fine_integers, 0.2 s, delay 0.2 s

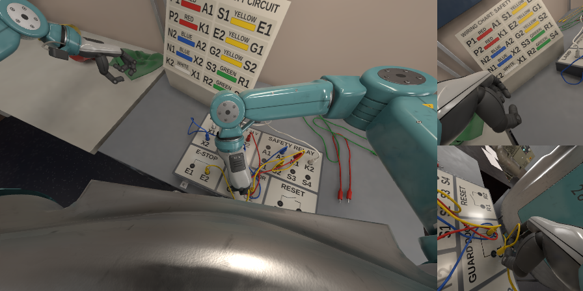R 224 -23 930, -5 6 -100, -92 -40 2, 0, tips 17 36 107, 20 53 109, 7 45 63. L 500 375 1008, -8 -15 -99, -86 50 0, 9, tips 18 -30 106, 18 -65 108, 6 -43 74. Base. Camera 125 9 1354, 44 6 -90, 14 -99 0
22388,-2304,92951,-26058,17074,1121,0,1695,3625,10687,1974,5296,10923,667,4504,6251,50007,37540,100784,14915,-25934,1329,947,1751,-2955,10617,1769,-6463,10786,588,-4341,7403,0,0,0

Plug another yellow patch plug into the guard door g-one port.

22336,-2258,92186,-26294,17256,1258,43,1817,4781,10071,2086,4223,10229,666,4457,6286,50014,37527,100764,14910,-25936,1325,944,1751,-2930,10646,1728,-6476,10771,572,-4376,7375,6,4,0
